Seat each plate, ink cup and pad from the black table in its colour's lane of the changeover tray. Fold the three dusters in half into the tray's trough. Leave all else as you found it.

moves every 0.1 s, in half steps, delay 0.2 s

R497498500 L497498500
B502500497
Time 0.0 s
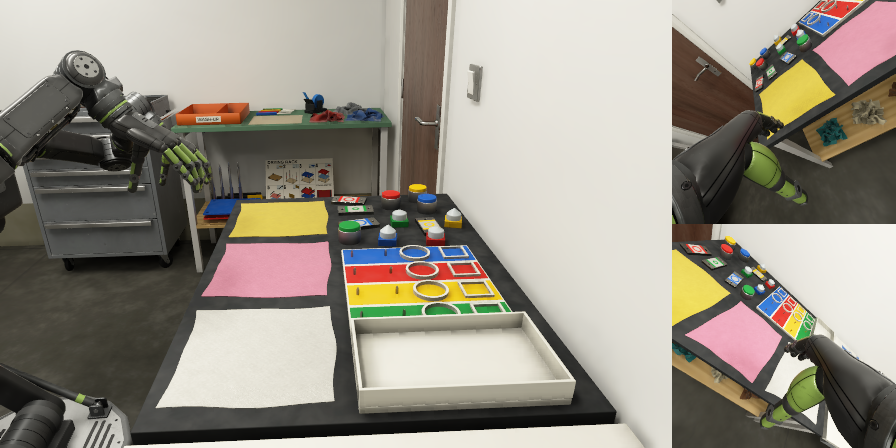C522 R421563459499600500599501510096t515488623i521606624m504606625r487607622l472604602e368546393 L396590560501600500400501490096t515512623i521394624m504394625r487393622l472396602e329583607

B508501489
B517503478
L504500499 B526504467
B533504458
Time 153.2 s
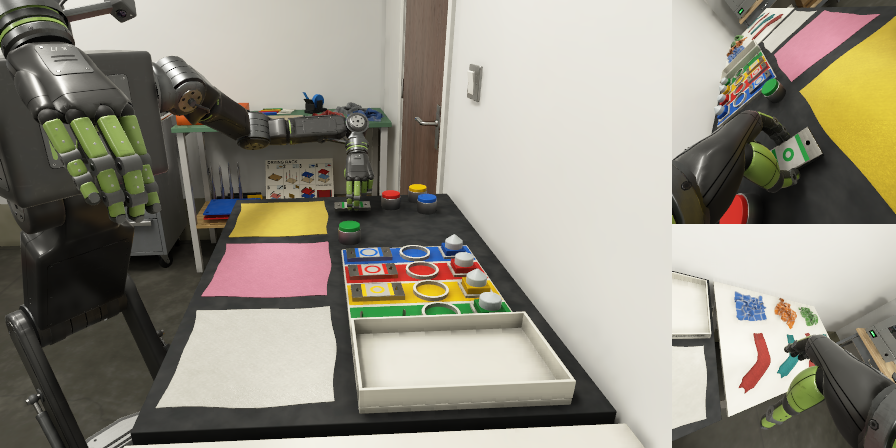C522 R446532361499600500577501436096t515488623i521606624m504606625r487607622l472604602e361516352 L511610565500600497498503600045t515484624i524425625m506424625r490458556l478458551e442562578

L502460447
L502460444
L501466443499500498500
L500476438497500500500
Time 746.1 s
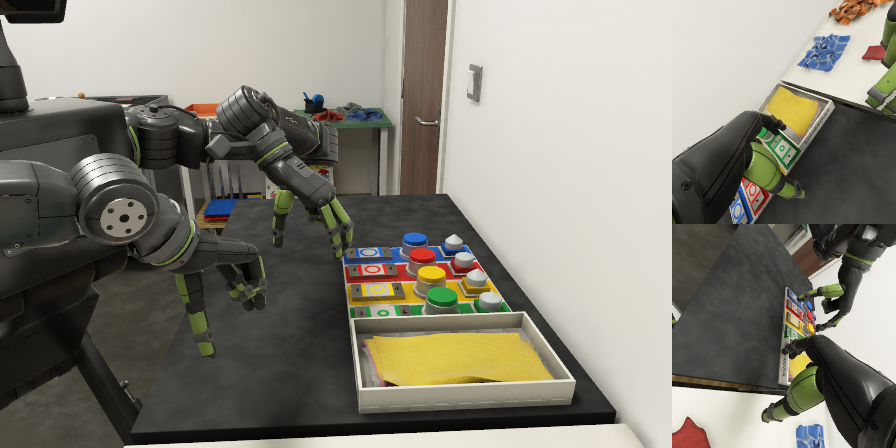C522 R468579372525597492532500595089t515494625i524599626m507599625r490540566l478539559e390519309 L489574419500600500407500537090t515506624i524400626m507401625r490460566l479461559e488554496

hold
hold
hold
hold
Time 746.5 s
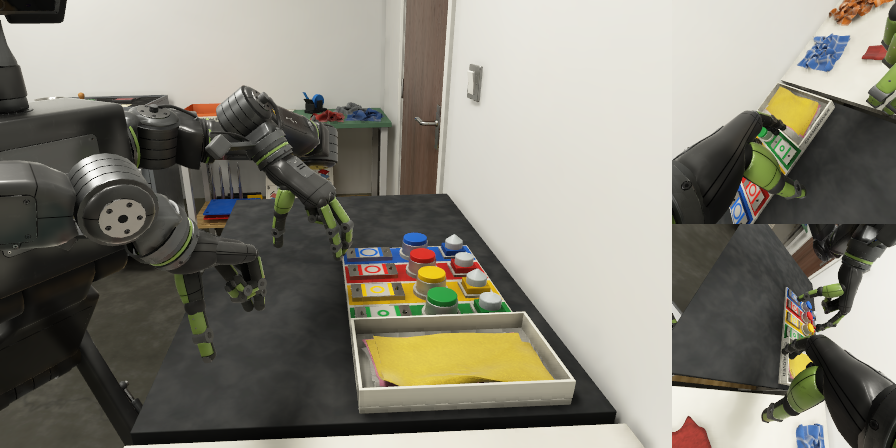C522 R468579372525597492532500595089t515494625i524599626m507599625r490540566l478539559e390519309 L489574419500600500407500537090t515506624i524400626m507401625r490460566l479461559e488554496

hold
hold
hold
hold
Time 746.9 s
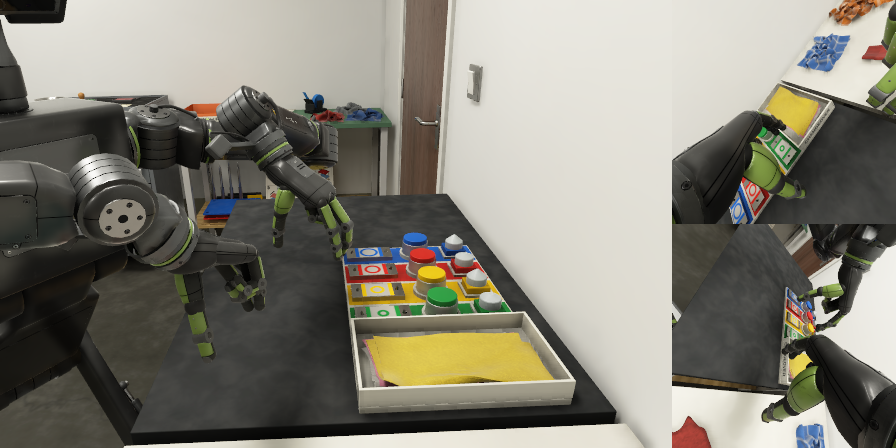C522 R468579372525597492532500595089t515494625i524599626m507599625r490540566l478539559e390519309 L489574419500600500407500537090t515506624i524400626m507401625r490460566l479461559e488554496

done
